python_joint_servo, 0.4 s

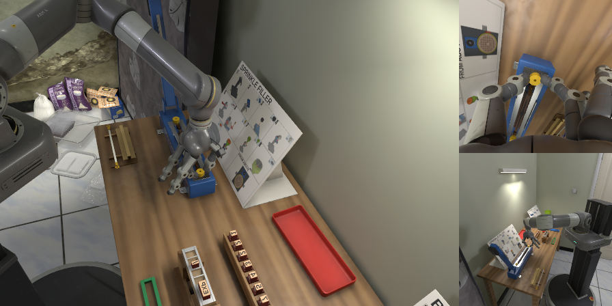R joints -17 79 -70 115 66 79 87, 438 -291 97, 0 0 -100, -90 43 0, 19, tips 0 -23 175, 30 115 165, 0 19 177, -30 111 168. Torso joints 861. Base. Camera -217 -700 868, 67 32 -67, 48 -88 6
arm.servo_j([-0.291, 1.386, -1.217, 2.006, 1.149, 1.388, 1.513])
arm.gripper.move(0.019)
arm.move_thumb(0.000, -0.023, 0.175)
arm.move_index(0.030, 0.115, 0.165)
arm.move_middle(0.000, 0.019, 0.177)
arm.move_ring(-0.030, 0.111, 0.168)
torso.move(0.861)
base.move(0.000, 0.000, 0.000)

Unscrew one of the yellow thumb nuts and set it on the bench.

arm.servo_j([-0.258, 1.305, -1.157, 2.008, 1.130, 1.280, 0.946])
arm.gripper.move(0.004)
arm.move_thumb(0.000, -0.011, 0.171)
arm.move_index(0.030, 0.102, 0.173)
arm.move_middle(0.000, 0.003, 0.170)
arm.move_ring(-0.030, 0.109, 0.170)
torso.move(0.862)
